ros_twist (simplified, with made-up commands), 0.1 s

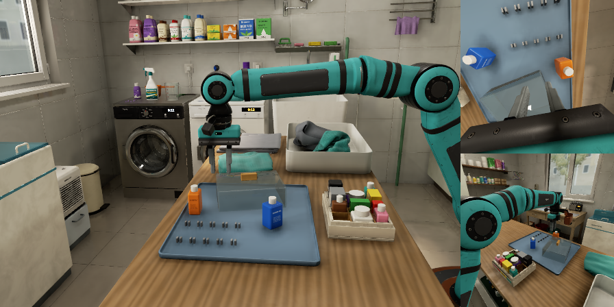R 851 238 958, 0 0 -100, 98 21 0, 33. Base. Camera 541 1150 1293, 28 -91 -29, -96 -29 -3

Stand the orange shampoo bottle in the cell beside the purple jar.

twist: {linear: {x: 0.129, y: 0.035, z: -0.058}, angular: {x: 0.00, y: 0.00, z: 0.00}}
gripper: {position: 0.033}
cmd_vel: {linear: {x: 0.000, y: 0.000}, angular: {z: 0.00}}
